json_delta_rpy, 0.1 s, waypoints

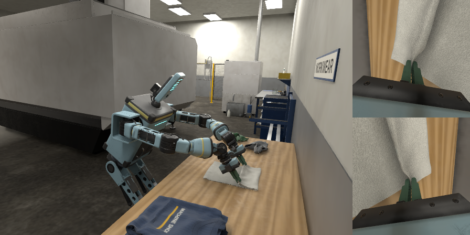R 755 -121 834, 59 1 -81, 81 2 59, 4. L 752 122 840, 59 2 -80, -80 -1 -59, 4. Base. Camera 922 -1373 1449, -41 89 -20, 91 42 2

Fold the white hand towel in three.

{"right": {"position": {"x": -6.1, "y": 0.7, "z": -6.8}, "rotation": {"roll": 0.0, "pitch": 1.8, "yaw": 0.0}, "grip": 0.00}, "left": {"position": {"x": -5.5, "y": -0.1, "z": -7.8}, "rotation": {"roll": 0.0, "pitch": 1.8, "yaw": 0.0}, "grip": 0.00}, "base": {"forward": 0.0, "left": -0.1, "turn_left": 0.0}}
